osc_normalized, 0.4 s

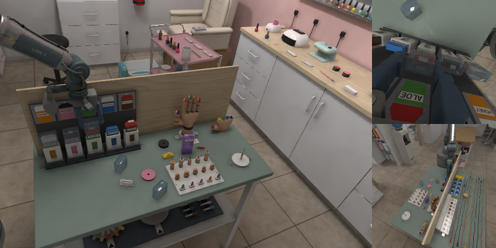R 519 -175 185, 1 3 -100, -78 63 1, 58. Base. Camera -51 -821 878, 73 28 -63, 44 -89 12

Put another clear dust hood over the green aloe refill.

[-0.006, 0.003, -0.050, 0.000, 0.000, 0.000, -0.20, 0.000, 0.000, 0.000]
